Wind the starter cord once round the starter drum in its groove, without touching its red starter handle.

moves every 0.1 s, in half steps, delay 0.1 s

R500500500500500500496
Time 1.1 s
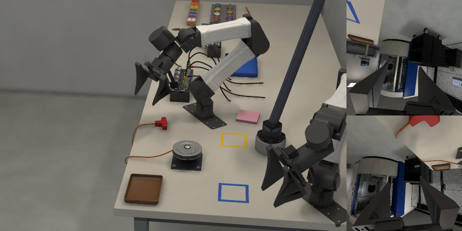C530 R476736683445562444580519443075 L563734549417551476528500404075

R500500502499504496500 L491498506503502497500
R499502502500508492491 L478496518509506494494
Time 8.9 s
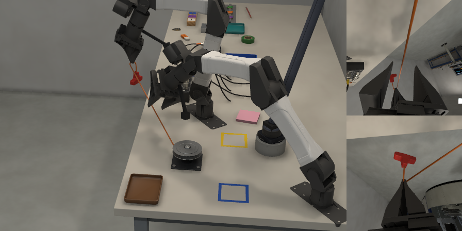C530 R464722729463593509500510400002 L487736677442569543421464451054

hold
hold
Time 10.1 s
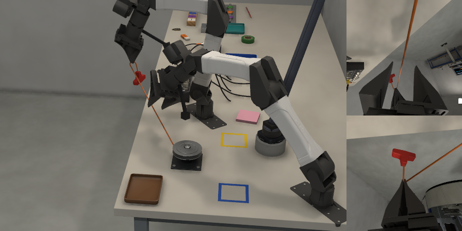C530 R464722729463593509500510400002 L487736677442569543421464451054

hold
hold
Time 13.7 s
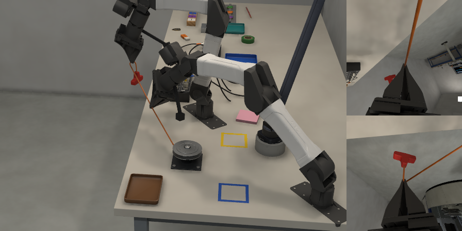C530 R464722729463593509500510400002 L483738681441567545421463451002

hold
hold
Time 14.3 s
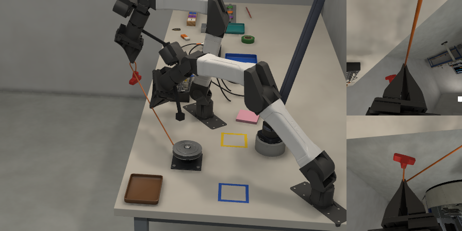C530 R464722729463593509500510400002 L483738681441567545421463451002

R502488483503490505500 L534510504499498490500
R511486462504482507500 L561506503497494482500
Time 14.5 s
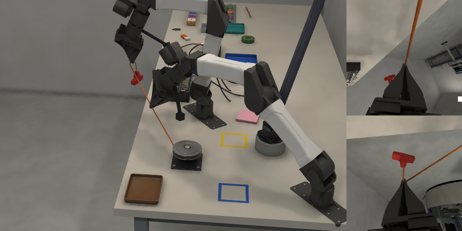C530 R464722728463593509501510400002 L484738681441567544421463451002

R525484446504476509500 L591500501497490474500
R541486434502468510500 L617486499495484464500
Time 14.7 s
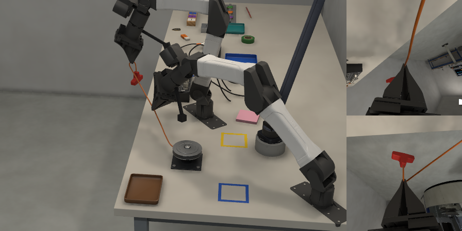C530 R464721725461592507506510401002 L488742682444571543420467451002

R554490428502464508500 L635474494493480458500
R566494419501462504500 L643474486494476452500
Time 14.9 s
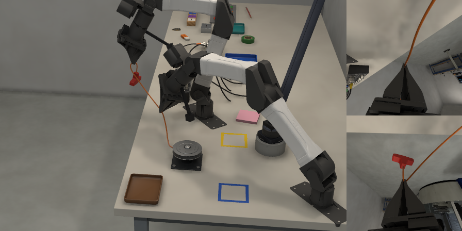C530 R467719719457590504514511402002 L496743683450577540418473449002

R577500406500458502500 L645482477495474450500
R588502391500458502500 L644488465499472449500
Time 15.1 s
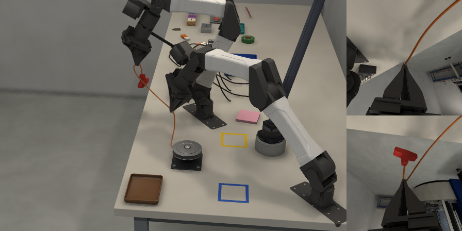C530 R471719712455589499525512404002 L505743683457583537418481446002

R594502385500460502500 L641494454506472451500
R596504383500466500500 L636504444510472452500
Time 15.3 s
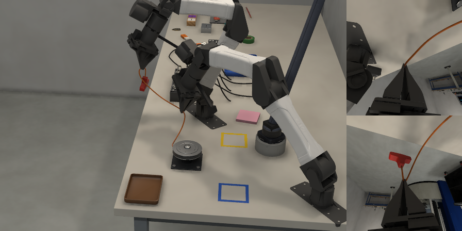C530 R477718702453588492539512409002 L514743680465587534420490441002

R594506383500472500500 L626510443514472457500
R591508386502480500500 L606508448520472464500
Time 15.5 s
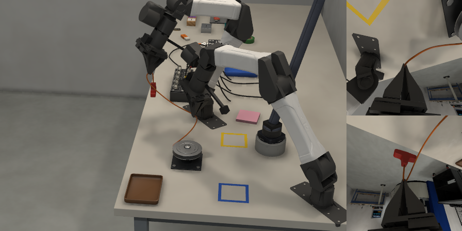C530 R484718692454587484552511415002 L525745674474591531423500436002

R584510386502484500500 L587504453526470471500
R574508386502486501500 L572500449527466475500
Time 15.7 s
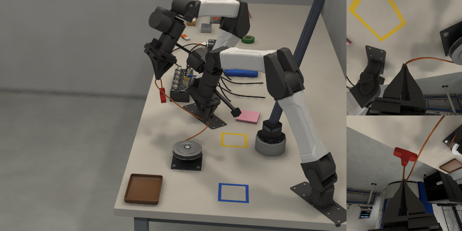C530 R491718681456587478561511422002 L533748669480593532427508432002

R565508382503486503500 L557496440527462477500
R550502372500484508500 L542494431524458479500
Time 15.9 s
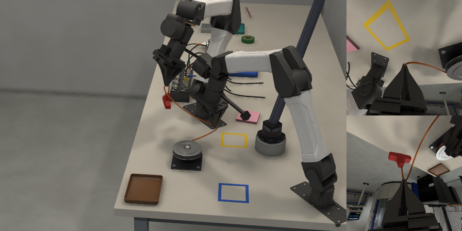C530 R498720673459588477567512427002 L539749663484593534433515427002

R539492360495480512500 L532494424520456482500
R519488349489474513500 L524494417517456487500
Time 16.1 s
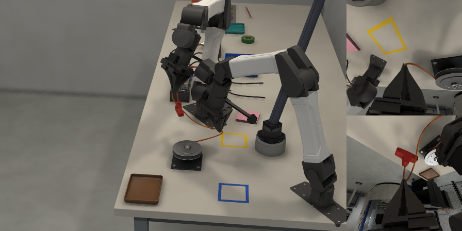C530 R503721664461589476573514433002 L542750656485593535442520421002

R502488338487470514500 L515492412512454491500
R485488330487462514500 L501490407507450494500
